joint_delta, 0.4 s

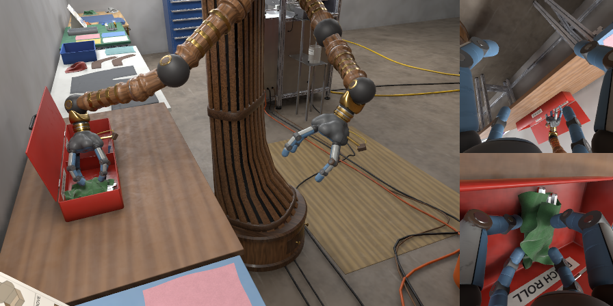R joints 105 57 90 58 -34 -94 -82, -309 -830 891, 41 -37 -83, -5 -92 39, 70, tips 0 -45 179, 45 0 179, 0 45 179, -45 0 179. L joints -49 60 -34 27 65 -75 -170, 406 -547 990, -44 -39 -81, 70 -72 -2, 160, tips 0 89 179, 90 0 179, 0 -90 179, -90 0 179. Torso joints 530. Base. Camera 643 -1505 1599, -41 76 -51, 89 46 -3

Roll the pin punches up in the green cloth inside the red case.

R501500502498503498499501t500500500i500500500m500500500r500500500 L500500500500500500500499t500500500i501500499m500501500r500500499 B500500500
